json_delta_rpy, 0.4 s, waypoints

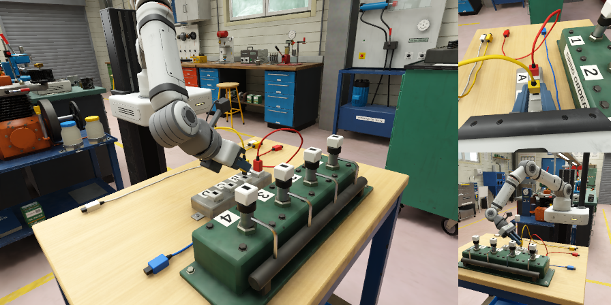R 621 -143 84, 2 77 -64, 100 -2 1, 20. Base. Camera 1015 -578 357, -65 66 -38, 72 69 -5

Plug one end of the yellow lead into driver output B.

{"arm": {"position": {"x": 0.4, "y": -0.2, "z": -15.6}, "grip": 0.00}, "base": {"forward": 0.0, "left": -0.1, "turn_left": 0.0}}
